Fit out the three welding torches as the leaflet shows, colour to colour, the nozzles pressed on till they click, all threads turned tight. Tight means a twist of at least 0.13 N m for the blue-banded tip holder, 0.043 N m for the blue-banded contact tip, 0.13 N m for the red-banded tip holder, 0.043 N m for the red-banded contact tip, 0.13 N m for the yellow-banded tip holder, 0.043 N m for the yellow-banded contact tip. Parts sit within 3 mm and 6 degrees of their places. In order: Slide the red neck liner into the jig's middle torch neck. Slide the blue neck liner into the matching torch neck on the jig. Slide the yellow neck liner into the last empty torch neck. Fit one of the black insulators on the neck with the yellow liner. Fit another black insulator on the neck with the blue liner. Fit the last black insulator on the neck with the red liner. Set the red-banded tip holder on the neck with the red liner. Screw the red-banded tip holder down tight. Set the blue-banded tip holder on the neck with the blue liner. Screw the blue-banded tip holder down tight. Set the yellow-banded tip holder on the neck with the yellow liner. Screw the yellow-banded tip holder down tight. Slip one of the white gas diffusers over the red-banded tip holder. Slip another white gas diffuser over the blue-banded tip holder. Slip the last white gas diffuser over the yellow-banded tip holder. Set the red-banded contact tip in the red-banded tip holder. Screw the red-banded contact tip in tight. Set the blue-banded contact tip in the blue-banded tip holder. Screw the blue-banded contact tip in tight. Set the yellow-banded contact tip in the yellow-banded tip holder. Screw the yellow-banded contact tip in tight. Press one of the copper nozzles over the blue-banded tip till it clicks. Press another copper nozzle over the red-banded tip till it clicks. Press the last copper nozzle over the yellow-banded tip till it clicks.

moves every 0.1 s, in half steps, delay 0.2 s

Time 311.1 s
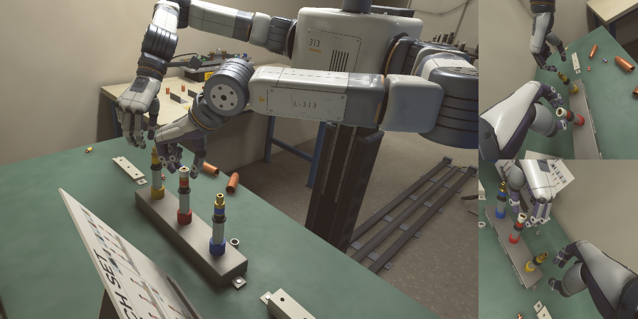C529 R451583420500600500468500405030t515524624i524569625m506569625r490540566l479539559e450521525 L478583390500600503588502452030t515476624i524431626m506431625r490459563l479461557e577531354

L486502484498498500500
L473522473498494500500e484506506
L463546457498490500500e474520509
L451566445498488500500e462530517
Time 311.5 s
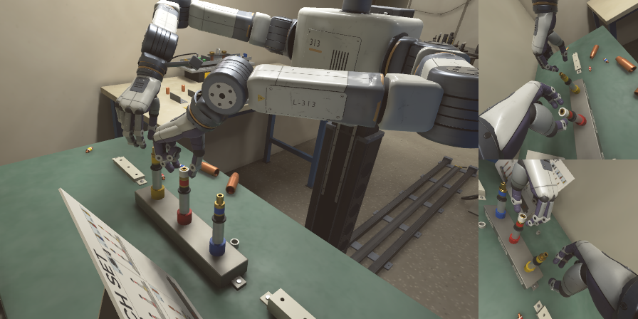C529 R451582420500600500468500405030t515524624i524569625m506569625r490540566l479539559e450521525 L477583389500600503588501453030t515476624i524431626m506431625r490459566l479461559e576531355

L445582437498488500500
L441586433496488500500
L445590435496488500500
L451582443496488500500
